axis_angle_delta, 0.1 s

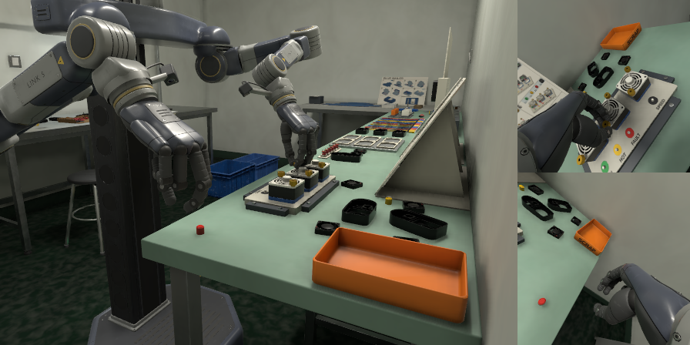R 452 -415 99, -1 0 -100, 100 0 -1, 24, tips 15 28 125, 24 66 126, 7 66 126, -10 40 66, -21 39 59. L 461 -5 70, 0 1 -100, -93 37 1, 8, tips 16 -36 124, 23 -59 125, 6 -59 125, -9 -39 59, -21 -39 53. Base. Camera 775 -791 267, -45 85 -26, 88 47 0

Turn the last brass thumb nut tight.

right position: 0.0 0.0 0.0; gripper: 2.4; thumb: 0.0 0.0 0.0; index: 0.0 0.0 0.0; middle: 0.0 0.0 0.0; ring: 0.0 0.0 0.0; little: 0.0 0.0 0.0
left position: 0.1 0.1 0.0; rotation: -0.02 0.02 -1.00 19.0; gripper: 0.0; thumb: 0.1 -1.3 -0.4; index: -0.1 0.5 -0.1; middle: 0.0 0.5 -0.2; ring: 0.0 0.0 -0.1; little: 0.0 -0.1 -0.2
base: 0.0 0.0 0.0
